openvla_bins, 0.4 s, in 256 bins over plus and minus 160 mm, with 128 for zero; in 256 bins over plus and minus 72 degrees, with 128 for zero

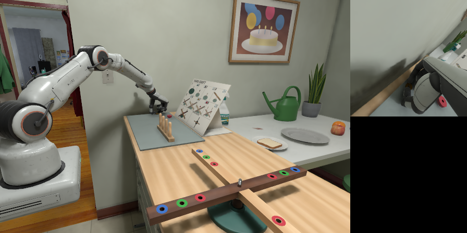R -133 -17 1342, -10 92 38, 74 -18 65, 7, tips 25 45 155, 26 84 157, 9 62 99, -14 57 89, -30 57 79. Base. Camera 367, 1 -96 -28

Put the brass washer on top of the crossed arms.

128 123 126 128 128 128 0 128 128 128 128 128 128 128 128 124 128 129 124 127 129 125 128 128 128
